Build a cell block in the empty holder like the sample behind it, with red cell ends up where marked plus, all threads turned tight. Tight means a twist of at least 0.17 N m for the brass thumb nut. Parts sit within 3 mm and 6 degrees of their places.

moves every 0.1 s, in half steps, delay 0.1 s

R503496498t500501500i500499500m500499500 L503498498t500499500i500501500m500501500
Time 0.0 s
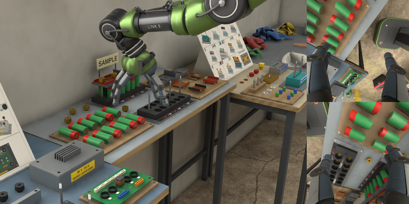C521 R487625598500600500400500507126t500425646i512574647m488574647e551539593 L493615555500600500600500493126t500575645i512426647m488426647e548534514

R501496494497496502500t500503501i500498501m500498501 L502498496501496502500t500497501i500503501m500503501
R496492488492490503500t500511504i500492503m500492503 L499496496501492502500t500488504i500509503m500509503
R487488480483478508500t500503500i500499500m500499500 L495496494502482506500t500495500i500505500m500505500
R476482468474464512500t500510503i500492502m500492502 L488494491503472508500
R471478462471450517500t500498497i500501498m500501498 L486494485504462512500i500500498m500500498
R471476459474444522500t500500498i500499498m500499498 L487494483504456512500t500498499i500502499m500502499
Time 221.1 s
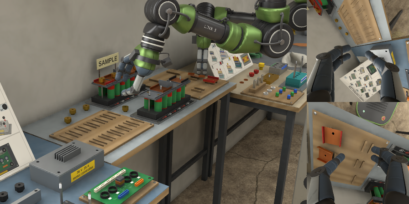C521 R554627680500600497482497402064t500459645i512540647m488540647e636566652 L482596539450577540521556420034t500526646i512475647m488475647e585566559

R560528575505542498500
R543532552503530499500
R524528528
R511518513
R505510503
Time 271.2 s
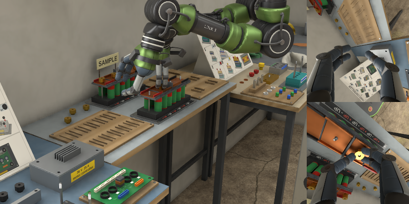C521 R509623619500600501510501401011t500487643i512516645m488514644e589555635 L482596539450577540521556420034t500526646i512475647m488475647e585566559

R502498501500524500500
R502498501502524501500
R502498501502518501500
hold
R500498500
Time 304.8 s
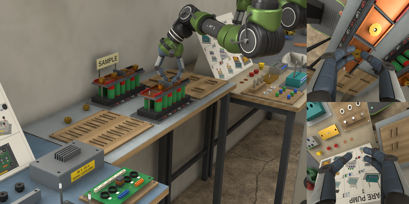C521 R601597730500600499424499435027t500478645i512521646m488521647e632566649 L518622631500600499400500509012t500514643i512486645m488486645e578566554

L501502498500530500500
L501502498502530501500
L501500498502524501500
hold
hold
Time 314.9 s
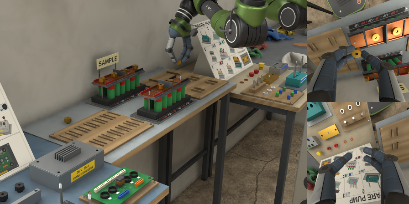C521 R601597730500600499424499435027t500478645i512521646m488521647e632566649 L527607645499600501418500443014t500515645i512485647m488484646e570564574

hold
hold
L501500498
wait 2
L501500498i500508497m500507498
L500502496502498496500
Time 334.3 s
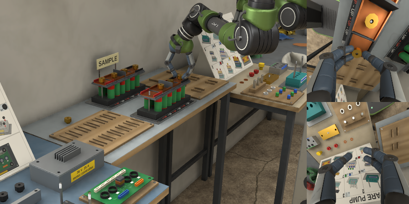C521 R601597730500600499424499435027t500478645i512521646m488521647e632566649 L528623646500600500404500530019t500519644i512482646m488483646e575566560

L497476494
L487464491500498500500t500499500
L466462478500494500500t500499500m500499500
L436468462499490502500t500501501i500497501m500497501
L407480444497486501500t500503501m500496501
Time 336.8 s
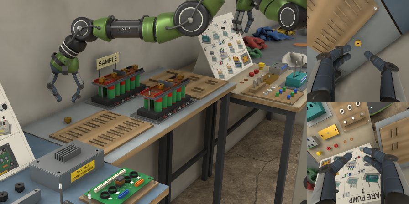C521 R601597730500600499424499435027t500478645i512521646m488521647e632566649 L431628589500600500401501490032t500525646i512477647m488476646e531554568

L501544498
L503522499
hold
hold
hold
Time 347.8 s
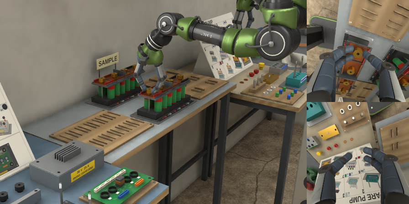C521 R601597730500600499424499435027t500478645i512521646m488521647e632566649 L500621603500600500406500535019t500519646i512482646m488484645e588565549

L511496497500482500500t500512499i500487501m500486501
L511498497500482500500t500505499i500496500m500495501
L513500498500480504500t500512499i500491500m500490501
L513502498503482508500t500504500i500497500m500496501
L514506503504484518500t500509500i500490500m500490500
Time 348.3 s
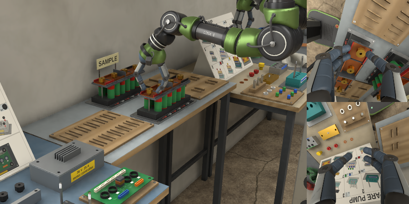C521 R601597730500600499424499435027t500478645i512521646m488521647e632566649 L502621602499600501403499523040t500530645i512473647m488474647e589565547

L515508510506488528500t500502500i500495500m500495500
L523514517506492540500t500507500i500491500m500491500
L532518521508496549500t500503500i500496500m500496500
L543526518510500557500t500507500i500493500m500492500
L552536514510502562500t500503500i500497500
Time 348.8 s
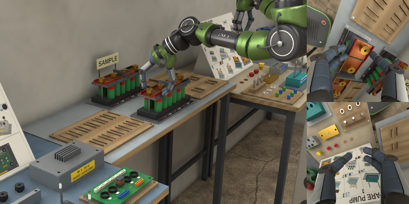C521 R601597730500600499424499435027t500478645i512521646m488521647e632566649 L505622605474597504405474515053t500537645i512464647m488471644e594563539

L554542504511502560500t500507500i500493500m500479503
L551544493511502556500t500501500i500498500m500475505
L542542472509502543500t500509500i500491500m500454507
L528538456505502530500t500510500i500489500m500449505
L502514454m500482500
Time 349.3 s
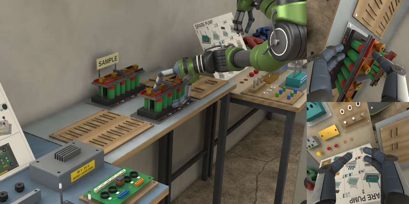C521 R601597730500600499424499435027t500478645i512521646m488521647e632566649 L515629603440580511422439513074t500545646i512456647m488452647e590559523

L484506453t500506500m500501500
L463502467t500506500m500508501
L453500486t500508500m500507501
L451500515t500510500
L462498539t500509499
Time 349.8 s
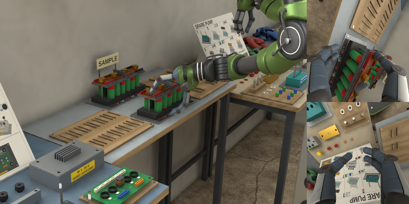C521 R602597730500600499424499435027t500478645i512521646m488521647e632566649 L510630596436576511425435513085t500550646i512448647m488447647e595558521

L487498550t500508499
L512498554
L537498533t500499500
L547498509t500497501
L544498480t500495501
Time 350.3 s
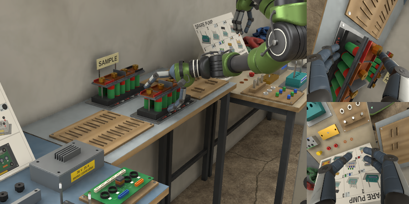C521 R601597731500600499424499435027t500478645i512521646m488521647e632566649 L510630605437577511424436513094t500559645i512448647m488448647e591560526

L532500460t500494501
L508502450t500493501
L483502450t500492501
L463504467
L452504488t500494500
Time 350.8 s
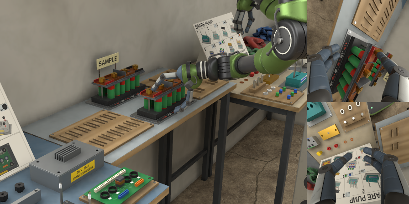C521 R601597730500600499424499435027t500478645i512521646m488521647e632566649 L514629598436576512425435513089t500554645i512448647m488448647e591558520

L455504517
L465504536t500496500
L487502550
L512500554t500498501
L536500539
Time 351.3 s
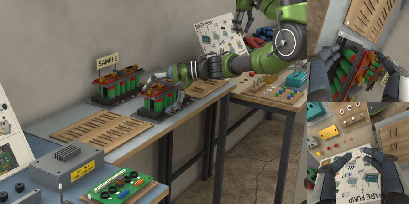C521 R601597730500600499424500435027t500478645i512521646m488521647e632566649 L507630601436576511424435511091t500556645i512448647m488448647e594559525

L552500514t500492501
L547500484t500491501
L535502460t500491501
L507502447
L483502446
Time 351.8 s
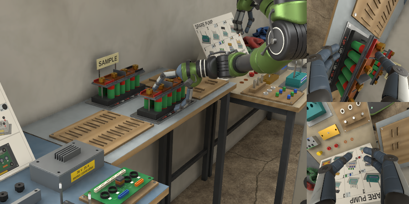C521 R602597731500600499424499435027t500478645i512521646m488521647e632566649 L515630603436576512425435514085t500550646i512448647m488448647e589559522

L461500466t500501500
L453500491t500504500
L454500519500498500500t500507500
L461498536t500507500
L474498536t500507499
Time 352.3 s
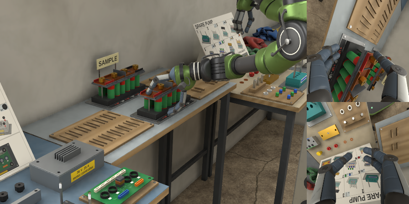C521 R601597730500600499424499435027t500478645i512521646m488521647e632566649 L508630597437577511424436512083t500548646i512448647m488448647e596558523

L487498529t500506499
hold
L501498503t500500499
Lt500498500
hold
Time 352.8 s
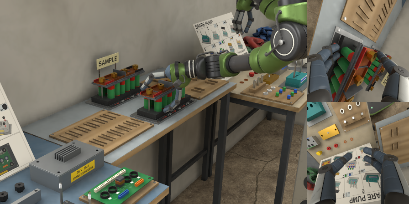C521 R601597730500600499424499435027t500478645i512521646m488521647e632566649 L505630602437577511424436512090t500555645i512448647m488448647e594560527

L509500505
L524500519
L538500522
L549500514
L549502492t500496501
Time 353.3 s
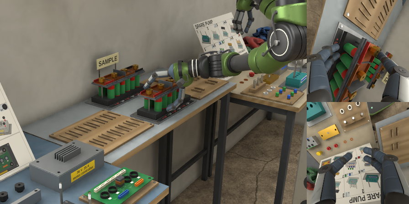C521 R601597730500600499424499435027t500478645i512521646m488521647e632566649 L508630604436576511425436512091t500556645i512448647m488448647e591560527

L541502470t500494501
L520502454
L496502448t500494501
L473502456
L457504475
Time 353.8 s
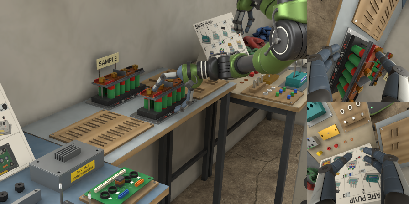C521 R602597730500600499424499435027t500478645i512521646m488521647e632566649 L514629599436576511425435513087t500552646i512448647m488448647e590558520

L452504502
L459504526
L478502542t500499500
L501502553t500499500
L527502544
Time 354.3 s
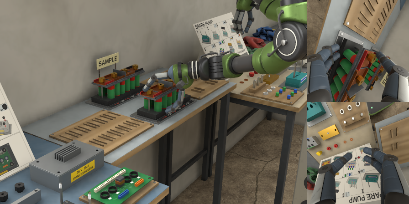C521 R601597730500600499424500435027t500478645i512521646m488521647e632566649 L507630600436576511425435511090t500555645i512448647m488448647e594559525

L544500523
L548500496t500493501
L539500469
L520502454
L495502450t500496500
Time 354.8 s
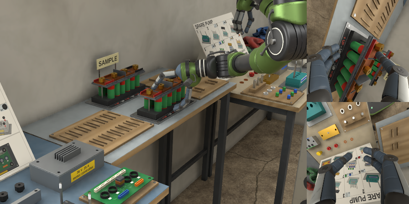C521 R601597731500600499424499435027t500478645i512521646m488521647e632566649 L515629603436576511425435513087t500552646i512448647m488448647e589559523

L473502461
L456502477
L454504501t500499500
L460504524
L478502542t500501500
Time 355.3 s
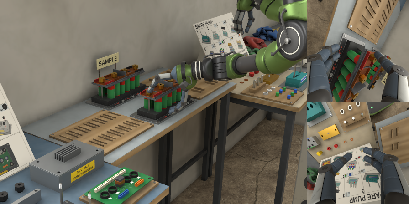C521 R601597730500600499424499435027t500478645i512521646m488521647e632566649 L509629597436576511425435512084t500550645i512448647m488448647e595558522

L500502552t500501500
L525502543
L542502522
L545502497t500496501
L538502470t500495501
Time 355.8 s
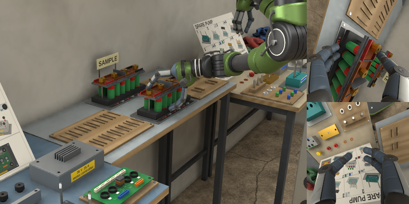C521 R601597730500600499424499435027t500478645i512521646m488521647e632566649 L511629605436576511425435512090t500555645i512448647m488448647e590560525

L519500456
L497500451
L473502461
L457502479
L451502503
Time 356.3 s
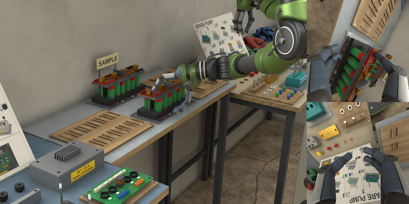C521 R601597730500600499424499435027t500478645i512521646m488521647e632566649 L513629597436576511425435513085t500551646i512448647m488448647e592557520

L456502529t500500501
L463496535498500487500t500501500i500501500m500502500
L472484531495500466500
L482474517491500448500t500501500i500504500m500504500
L488464510490502438500t500496500
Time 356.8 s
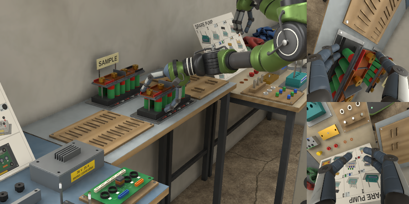C521 R601597730500600499424499435027t500478645i512521646m488521647e632566649 L505629601445583509418444512086t500552646i512449647m488450647e595560527

L494460503489502435500t500486500i500511500m500511500
L494462503491502432500t500496500i500504500m500504500
L492464503490504429500i500501500m500501500
L491472504492504442500t500492499i500508499m500508499
L491482504495506463500t500499500i500501500m500501500
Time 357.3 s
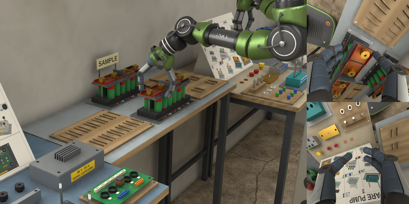C521 R601597730500600499424499435027t500478645i512521646m488521647e632566649 L504622601489599502402489515074t500546646i512456647m488456647e594563540

L494492503t500490499i500507500m500507500
L495498502t500498500i500501500m500501500
L496498500t500490498i500508499m500508499
L494498499t500497500i500504500m500504500
L493500501t500499500i500501500m500501500
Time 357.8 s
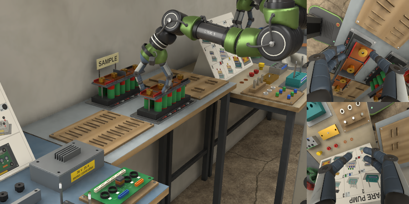C521 R601597730500600499424499435027t500478645i512521646m488521647e632566649 L503621602500600500401500517059t500537645i512462646m488462646e589565547

L493500501t500493500i500505500m500505500
L493500501t500497500i500505500
L494500499500498500500t500492499i500506499m500506499
L494500499500476500500t500500501i500501500m500500501
L494500499500444500500t500498500i500501500m500501500
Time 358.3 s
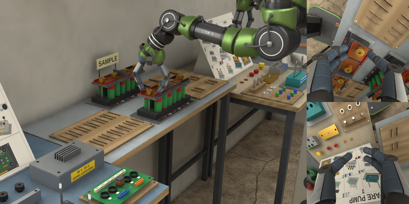C521 R601597730500600499424499435027t500478645i512521646m488521647e632566649 L501621602500600500401500517045t500531645i512469646m488469646e588565548

L496498500500416500500t500491498i500507499m500507499
L496498500500402500500t500495500i500504500m500505500
L498500499500398500500t500496501i500504501m500504501
L498500499499400502500t500498501i500503501m500503501
L498502499499422502500t500497501i500504501m500504501
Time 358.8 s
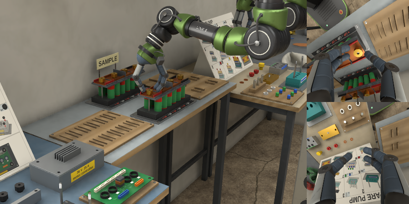C521 R601597730500600499424499435027t500478645i512521646m488521647e632566649 L500621602501600501410501457034t500524645i512473646m488474647e581566552

L497504496499454502500t500496500i500505500m500505500
Li500505500m500505500
L499504497t500494498i500505498m500505498
L501504498t500499500i500501500m500502500
L501506498t500499500i500501500m500502500
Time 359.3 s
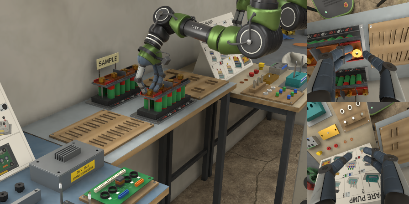C521 R601597730500600499424499435027t500478645i512521646m488521647e632566649 L499622602500600500425500434021t500518645i512480646m488480646e577566556

Lt500497501i500503501m500504501
Li500504500m500505500
Lt500496500i500505500m500505500
Lt500501500i500505500m500501500
Lt500501500i500505500
Lt500492497i500505498m500507497
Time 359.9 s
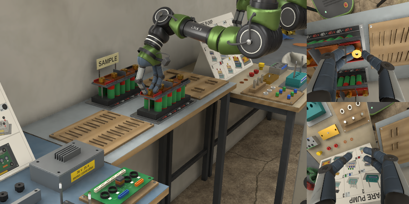C521 R601597730500600499424499435027t500478645i512521646m488521647e632566649 L499622602500600500425500434017t500517646i512484647m488483647e577566556

Lt500482493i500511495m500514495
L501500498t500479490i500514493m500517493
hold
Lt500481491i500514494
hold
Lt500482492
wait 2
L501498498500516500500
L501500498502534501500
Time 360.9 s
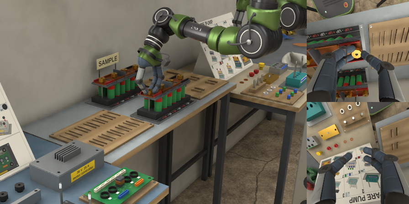C521 R601597730500600499424499435027t500478645i512521646m488521647e632566649 L499623602500600500425500434012t500514645i512486646m488485646e577566556

L501500498502546501500
L501498498500552500500
L501498498500552500500
L501498498500554500500t500480491i500515494m500517493
L501498498502554501500t500478489i500517493m500520492
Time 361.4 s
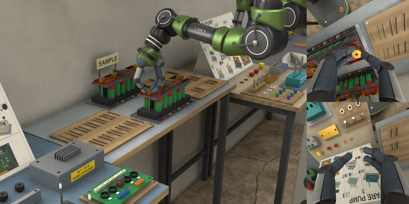C521 R601597730500600499424499435027t500478645i512521646m488521647e632566649 L499623602500600501409501459012t500514645i512486646m488485646e580566553

L501498498501554503500t500476487i500519492m500522491
L501498498499552502500t500474486i500520491m500522490
L501498498499552502500
L501498498500552500500m500522490
L501498498502550501500
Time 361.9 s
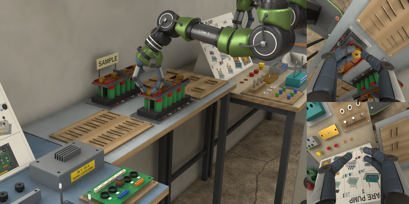C521 R601597730500600499424499435027t500478645i512521646m488521647e632566649 L499623603500600501400500496011t500514644i512486646m488485646e584566550

L501498498502536501500
hold
L501498498499508502500
hold
hold
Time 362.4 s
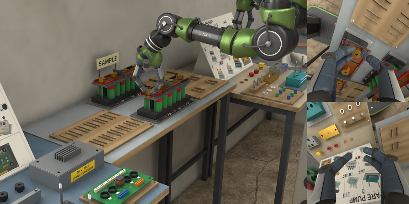C521 R601597730500600499424499435027t500478645i512521646m488521647e632566649 L499623603501600501402500519011t500514644i512486646m488485646e587565549

hold
L501498498500506500500
L501498498502512501500
L501498498502518501500
L501498498502520501500
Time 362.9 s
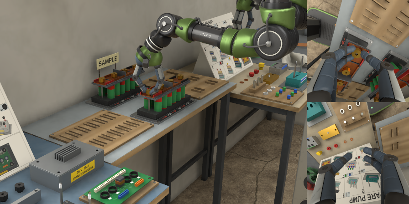C521 R601597730500600499424499435027t500478645i512521646m488521647e632566649 L499623603500600501403500523011t500514644i512486646m488485646e587565549

L501498498500522500500
L501498498500520500500
L501498498500516500500
hold
hold
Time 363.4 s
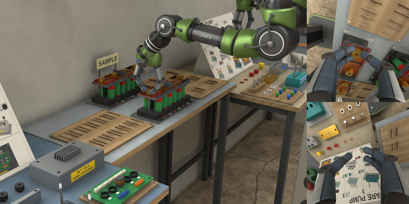C521 R601597730500600499424499435027t500478645i512521646m488521647e632566649 L499623603501600501407500536011t500514644i512486646m488485646e587565549

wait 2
Lt500487494i500510496m500512495
Lt500499500i500501500m500501500
Lt500501500i500499500m500499500
Lt500503500i500498500m500497500
Lt500503500i500497500m500497500
Lt500503500i500497500m500497500
Li500497500m500497500
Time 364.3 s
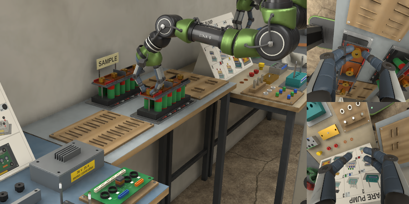C521 R601597730500600499424499435027t500478645i512521646m488521647e632566649 L499623603501600501407500537019t500517645i512482646m488481647e587565549

Lt500503500i500499500
hold
Lm500500499
L503498499500484500500m500501500
L504494500498454499500t500503500
L504492500497426501500
L503494499499410502500t500501500
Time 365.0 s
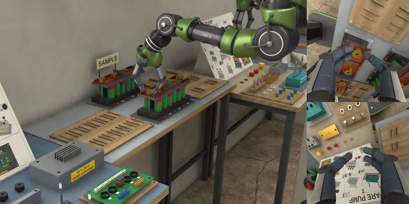C521 R601597730500600499424499435027t500478645i512521646m488521647e632566649 L499622603501600501403501523023t500520644i512481646m488480647e587565549

L501496498499406502500i500499500m500499500
L501496498500406500500t500500501
L501498498500406500500i500498500
L501498498500406500500t500501501
L501498498500422500500t500499500i500501500m500502499
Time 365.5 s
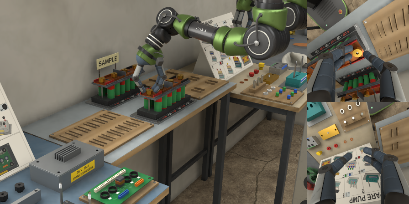C521 R601597730500600499424499435027t500478645i512521646m488521647e632566649 L499622603500600501409501457025t500521645i512480646m488479647e581566552

L501500498500450500500t500495498i500505499m500505498
Lt500498500i500501500m500502500
L503504499t500494498i500504499m500505499
L503504499t500498501i500503501m500503501
Lt500502501
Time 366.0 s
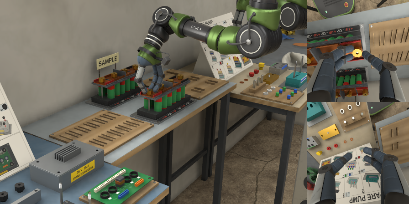C521 R601597730500600499424499435027t500478645i512521646m488521647e632566649 L499622603500600501425500433018t500518644i512483646m488483646e577566556

Li500498501m500503501
Lm500505500
Lt500498499i500502499m500501499
Lt500488496i500511497m500508497
Lt500483493i500515495m500511495
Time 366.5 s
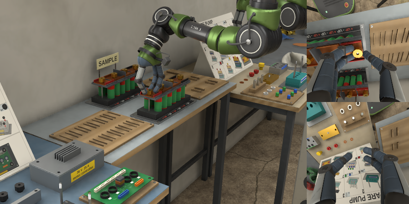C521 R601597730500600499424499435027t500478645i512521646m488521647e632566649 L499622603500600501425501434018t500519645i512483647m488486647e576566556

Lt500488496i500510497m500509497
Lt500486495i500512496m500511496
Lt500484493i500514494m500513494
Lt500481491i500516493m500515493
Lt500479490i500518492m500517492
Lt500477488i500520491m500519491
Lt500476488m500520491
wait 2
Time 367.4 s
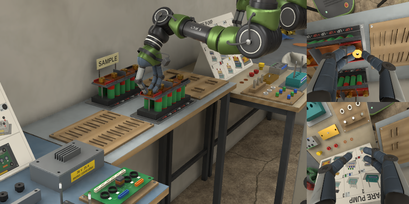C521 R601597730500600499424499435027t500478645i512521646m488521647e632566649 L499623603500600501425501434013t500516644i512486646m488487646e577566556

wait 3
L501496498500508500500
L501498498500516500500
L501498498500522500500
L501498498500524500500
L501498498502526501500t500482492i500516493m500515494
L501498498502526501500t500484493i500514494m500513494
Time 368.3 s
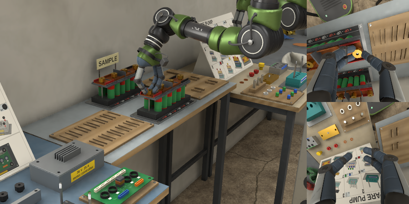C521 R601597730500600499424499435027t500478645i512521646m488521647e632566649 L499623603501600501418501442012t500516644i512486646m488488646e578566555

L501498498500526500500t500482492i500516493m500515494
L501498498500526500500t500479490i500519491m500517492
L501498498499526502500t500477488i500521490m500518491
L502498496499526502500
Lt500477489
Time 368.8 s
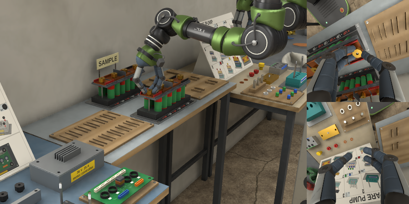C521 R601597730500600499424499435027t500478645i512521646m488521647e632566649 L499623603501600501409501458011t500515644i512486646m488488645e580566553

L502496496500510500500m500517492
hold
hold
hold
L502498496502508501500
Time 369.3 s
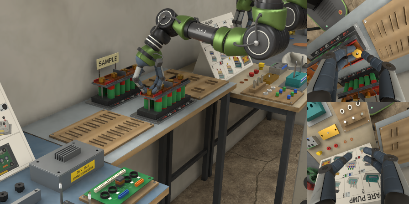C521 R601597730500600499424499435027t500478645i512521646m488521647e632566649 L499623603501600501406501465011t500515644i512486646m488489645e581566552

L501498498502514501500
L501498498500520500500
L501496498500524500500
L501496498500526500500
L501498498500526500500
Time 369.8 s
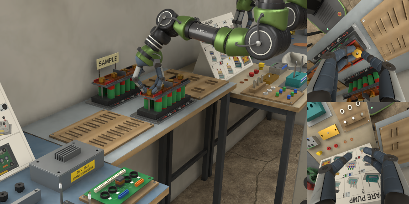C521 R601597730500600499424499435027t500478645i512521646m488521647e632566649 L499623603501600501403501476011t500515643i512486646m488489645e582566552

L501498498500526500500
L502496496500524500500
hold
Lt500478489i500523489
L502498496
